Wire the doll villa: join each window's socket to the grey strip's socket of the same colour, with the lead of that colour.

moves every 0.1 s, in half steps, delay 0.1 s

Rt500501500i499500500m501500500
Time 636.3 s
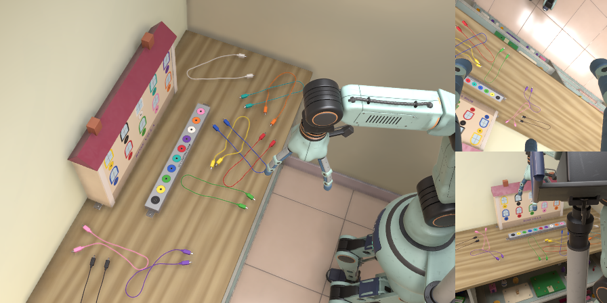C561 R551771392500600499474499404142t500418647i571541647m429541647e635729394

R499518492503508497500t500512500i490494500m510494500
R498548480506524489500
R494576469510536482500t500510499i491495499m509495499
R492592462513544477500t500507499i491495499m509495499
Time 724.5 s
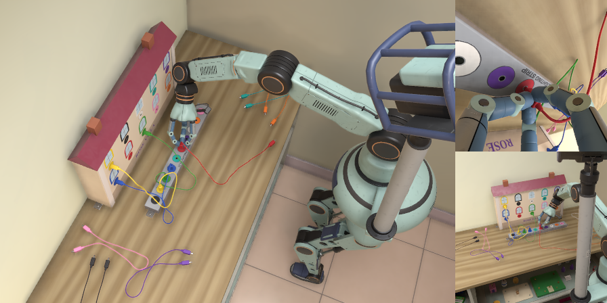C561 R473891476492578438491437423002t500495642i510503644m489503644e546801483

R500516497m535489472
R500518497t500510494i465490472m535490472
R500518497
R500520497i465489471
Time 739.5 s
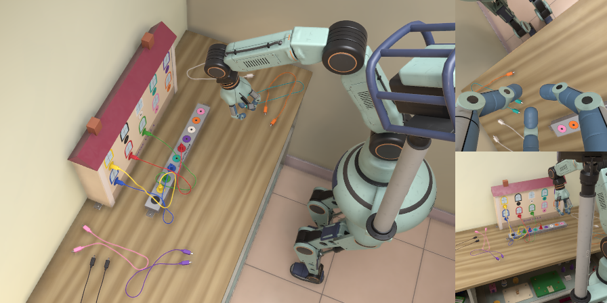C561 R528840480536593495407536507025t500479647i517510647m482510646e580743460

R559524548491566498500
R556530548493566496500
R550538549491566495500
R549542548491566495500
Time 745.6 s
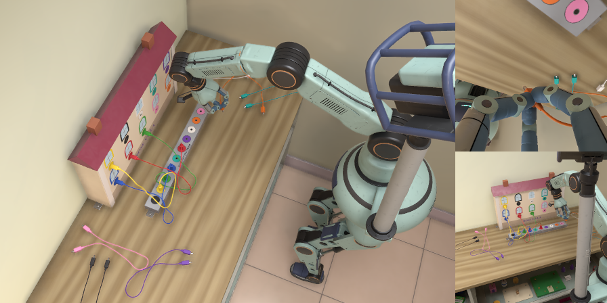C561 R501872502547587516526470592001t500497642i510503645m489504644e548782469

R427536495560486518500
R439542496552488525500
R456544500542490524500
R470542502534492522500
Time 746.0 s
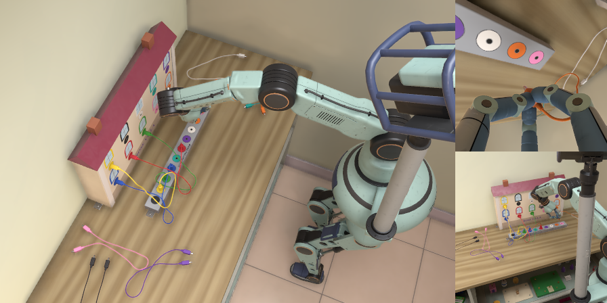C561 R486879502531579552527440575001t500497642i510503645m489504644e542788458

R482538503522494518500
R489530504513496513500t500515489i467488472m534488472
R495518503506498505500
R499508502
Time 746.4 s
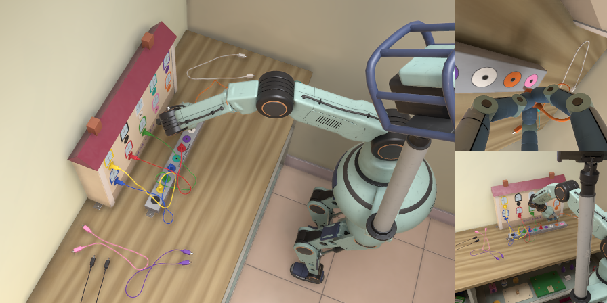C561 R483885502523575562531434569001t500497642i510503644m489504644e541790456

Ri466488472
Rt500515490
R502502501499500502500
R505508497492500504500m535488472
R508514494486500504500
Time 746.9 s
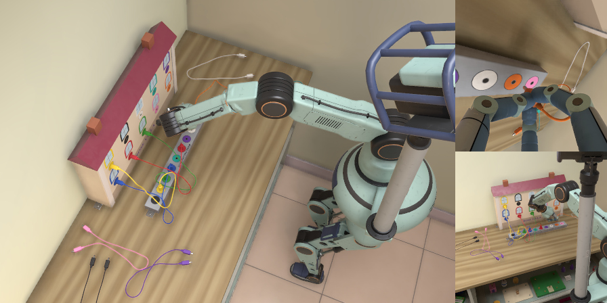C561 R483886502522576562531435569001t500497642i510503644m489504644e541790456

R507514495490500502500t500514490
R501510498i466488471
R500510500m535488471
R500508500
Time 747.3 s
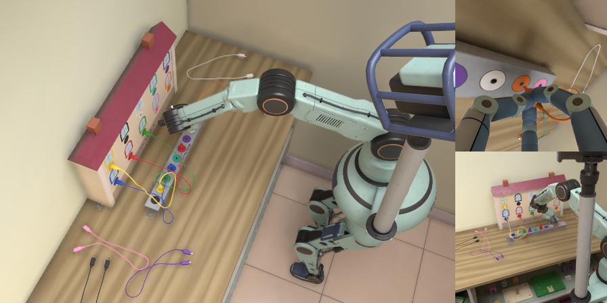C561 R484889501521579557532439573001t500497642i510503644m489504644e542790457

R500506500
R500506500i465488471
R500508500t500514491
R500510500t500513491
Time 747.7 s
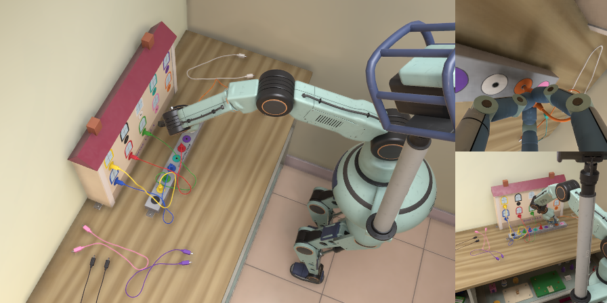C561 R484890501521579557532439573001t500497642i510503644m489504644e541790457

R500510500
R502512501
R502514501m535488472
R502518501i465488471
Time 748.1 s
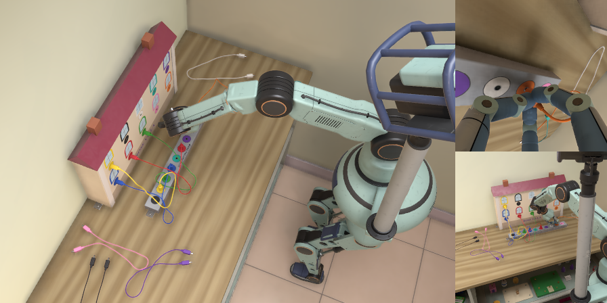C561 R484891501520579557532439573001t500497642i510503644m489504644e541792457

R500518503t500512492
R500518503i466489472
R500520503m535488472
R502518504t500516488i469484474m531483474
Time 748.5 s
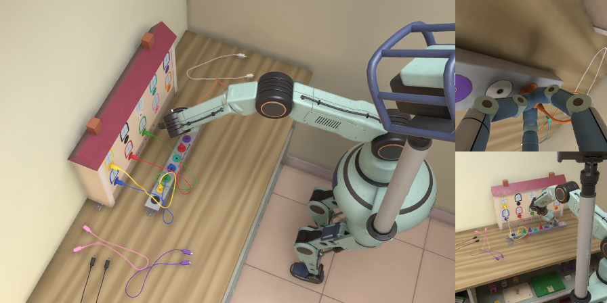C561 R484892501520579558532439572001t500498641i510505644m489506645e541793457

hold
hold
R502508504t500508494i483491489m517491489
R502500501t500500501i499500500m501500500
R502498501t500498500i501502500m499502500
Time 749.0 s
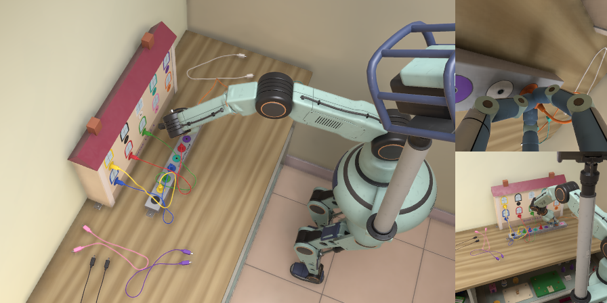C561 R484892501520579558532439573001t500498641i511504645m488505645e541792457

R500498503t500497500i503503500m497503500
R500498503t500490501i505504500m495504500
Rt500485503i506506501m493505501
R500494497t500487504i504504502m495504502
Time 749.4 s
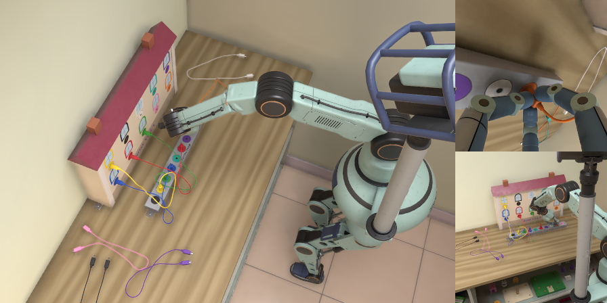C561 R484892501521579557532439573010t500493642i514507645m485508645e541792457

R499488494m499501501
R499474489
R503460487498500499500
R516450493492500491500t500499500
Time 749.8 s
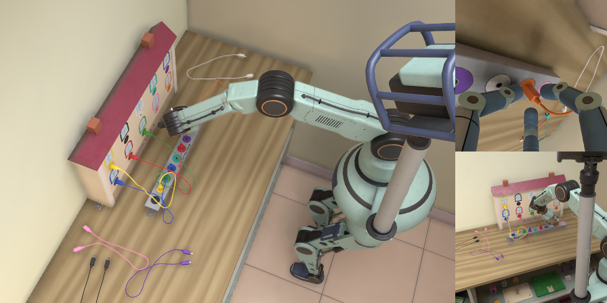C561 R484888500521579557532439573025t500480646i518511647m482510646e542788456

R533450504485500480500
R549456519473500470500
R562468532461500463500
R571478543448498463500
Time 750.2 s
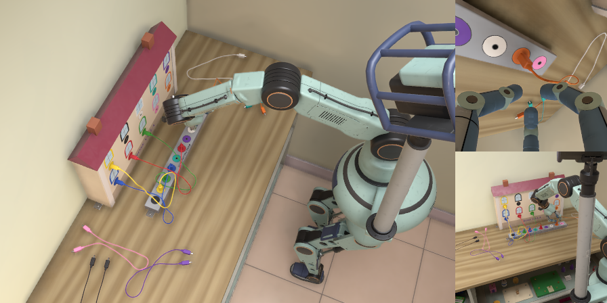C561 R493878501534583545522446582025t500480646i518511647m482510646e545783462

R579488549440496466500
R581496553438494475500
R582502554433494484500
R583508553430494494500
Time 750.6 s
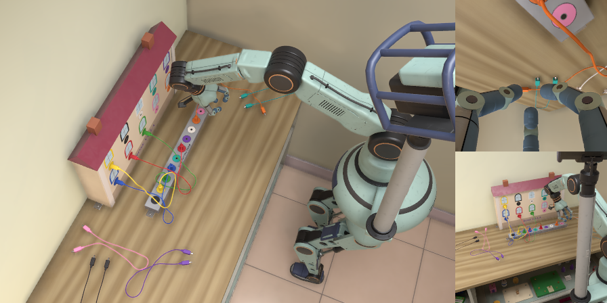C561 R510876511551585510509483598025t500480646i518511647m482510646e550783478

R581512553431492503500
R578518550435492514500
R577524548435492522500
R575530544441492532500
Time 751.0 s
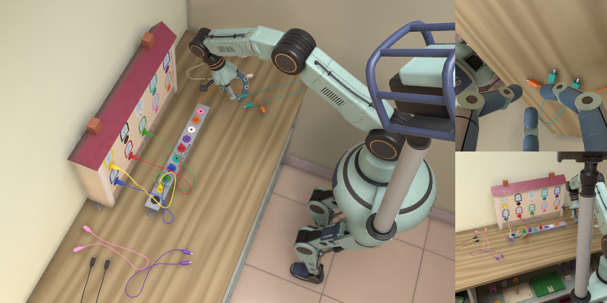C561 R527879521547583469502534594025t500480646i518511647m482510646e560787497

R568534537447494537500
R555536527458494535500
R543536517468496530500
R528534507478498524500
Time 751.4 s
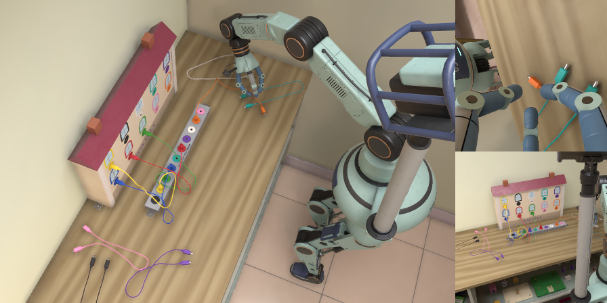C561 R539886527529576442485563576025t500480646i518511647m482510646e569791510

R517532501486498517500
R510520498492498509500
R503508500
hold
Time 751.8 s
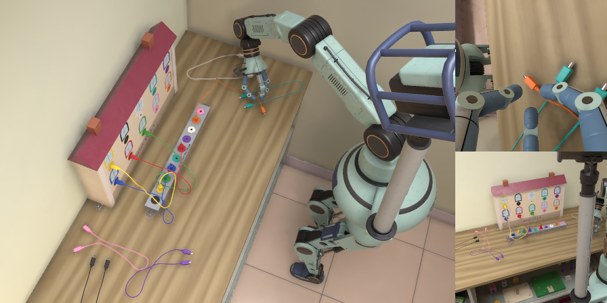C561 R543891528521573435477569569025t500480646i518511647m482510646e571794513

hold
R507508482
R514518467502500501500
R514524467
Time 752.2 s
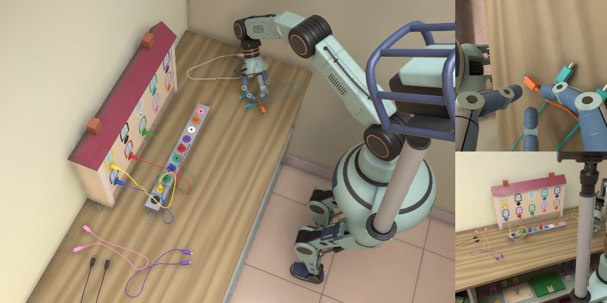C561 R544892525522573435477568569025t500480646i518511647m482510646e571792511

R510528475
R507526485
R504520493
R501510496
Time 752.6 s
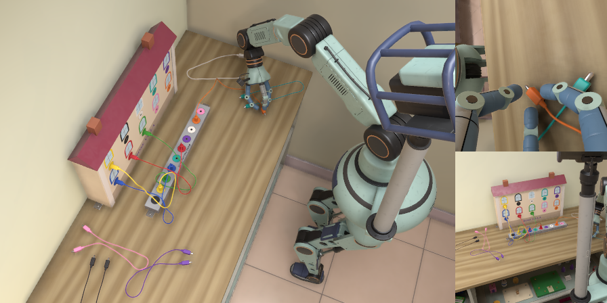C561 R546898521521573435477568570025t500480646i518509646m482510646e570792511

hold
Ri500504501
Ri501504501
Ri499502500
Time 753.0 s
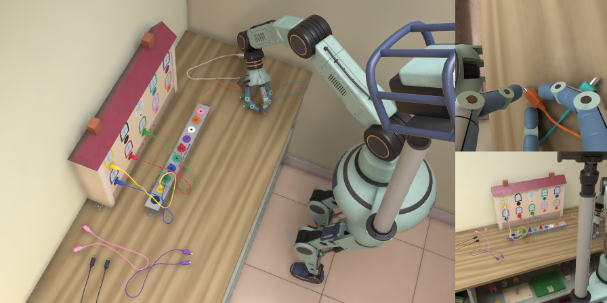C561 R546898520521574436476568570024t500480646i517509646m482510646e570792511

R500502500t500509501i495498500m508495501
R500504500
R500504500t500505500i496497500m504498500
Rt500503499i495497499m504498499
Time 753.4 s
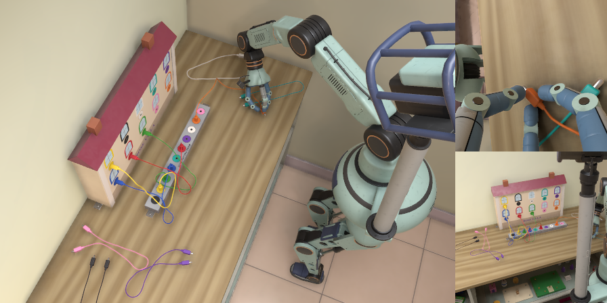C561 R546899520521574436477568570013t500487647i514508647m487507647e570793511

Rt500504498i495497498m506497497
Rt500508496i490495494m512494494
R500494500t500512494i484492490m517491489
R500486500t500509495
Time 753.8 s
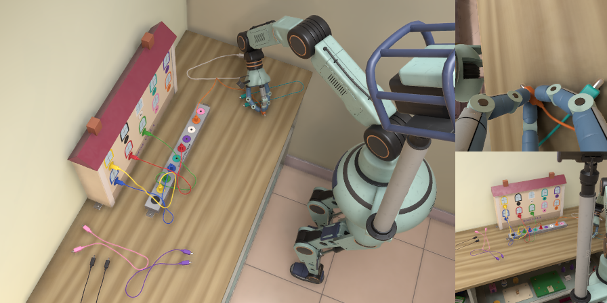C561 R546899520521573436477568570006t500492644i512505646m489504646e570793511

R500480500t500506497i486495493m515495492
R500474500i485494492m516495491
R500478500t500506497
R500490500
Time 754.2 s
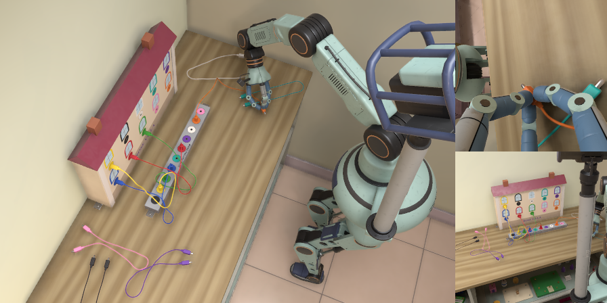C561 R546895520521574436477568570004t500494644i512505645m489503646e571790510

Ri485495492
hold
Rt500505497m515496492
R496486502497510497500t500513492i476490484m525490483
R492466501494526495500t500520486i468485474m533485473
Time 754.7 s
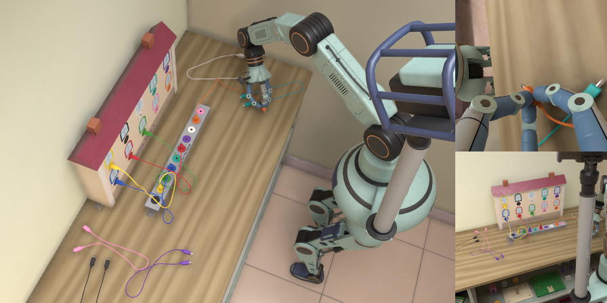C561 R546894520521573435477568570004t500494644i512504645m489503646e571789510

R479452504491542492500t500520486i467485473m533485472
R463444504488552493500m533485472
R446446503485560490500
R436452502483564489500
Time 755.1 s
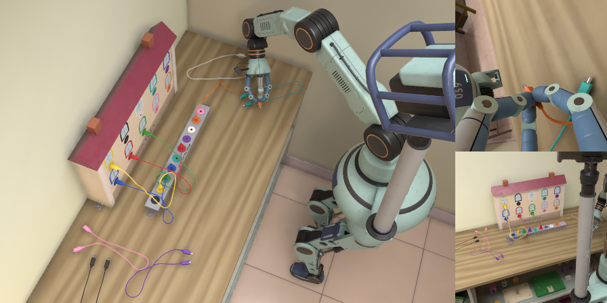C561 R539883520502567426504574567002t500496643i511504645m490503645e576785512

R429458501485566490500i467486473m534486472
R426464502485566490500
R423470502485566490500
R421474502485566490500
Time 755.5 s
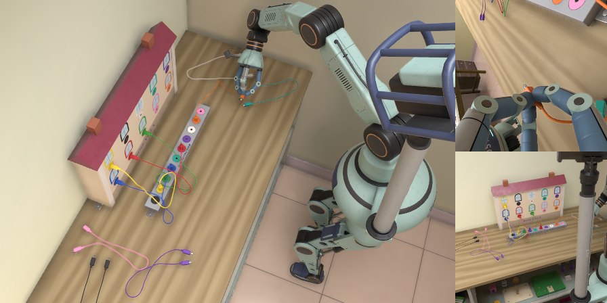C561 R525875521475561425535578551001t500496643i511504645m490503645e577782512

R419480501485566490500
R418484503485566490500
R418490503485566490500t500517487i467487473m534487471
R416494501485566490500
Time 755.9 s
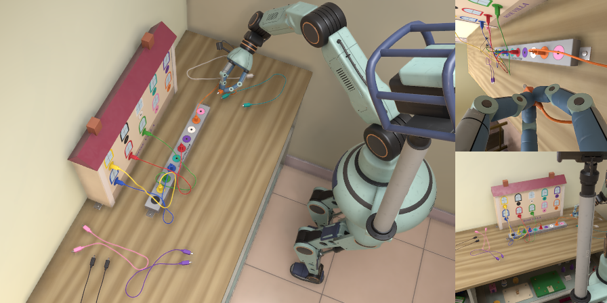C561 R506869521445555437559579518001t500496643i511504645m490503645e577777508

R416502501486566489500
R415508503488566490500
R419516504488566490500
R425524503488562490500
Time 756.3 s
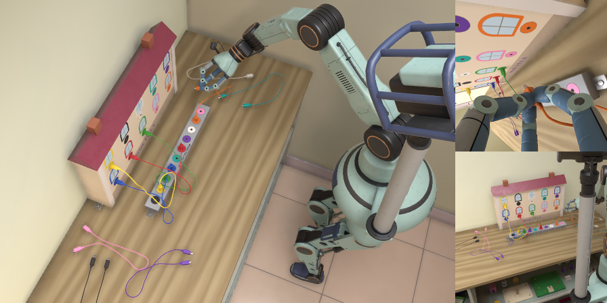C561 R485869523423555467563573473001t500497642i511504645m490503645e571772499

R438530503489554491500t500516489i466487472m535487470
R453534503491546492500
R466534503494534492500
R476532504497524495500
